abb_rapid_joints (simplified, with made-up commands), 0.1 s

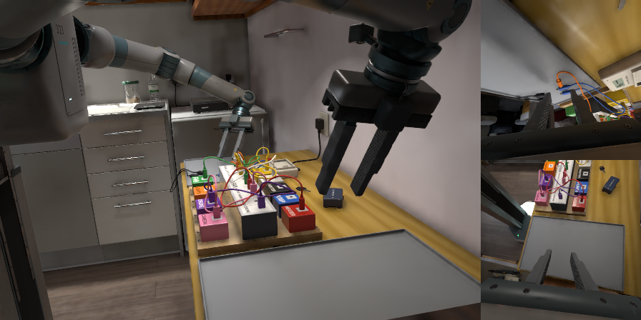R joints 100 62 -108 92 120 -80 -66, 561 -373 211, -18 39 -90, 98 4 -18, 46. L joints 76 59 -107 65 -45 88 -130, 501 440 55, -42 -60 -69, 82 -57 0, 46. Torso joints 711. Base. Camera 334 -862 400, 16 95 -26, 98 -18 -6
T_ROB_R: MoveAbsJ [100.2,62.4,-107.8,91.8,120.3,-80.2,-66.1], v10, fine, tool0;
T_ROB_R: g_MoveTo 46.2;
T_ROB_L: MoveAbsJ [75.9,59.2,-106.6,65.5,-45.0,88.3,-130.4], v10, fine, tool0;
T_ROB_L: g_MoveTo 46.3;
Set_torso [710.6];
Set_base [0.0,0.0,0.0];

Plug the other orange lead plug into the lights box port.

T_ROB_L: MoveAbsJ [75.2,59.1,-106.5,65.2,-45.1,87.7,-130.6], v50, fine, tool0;
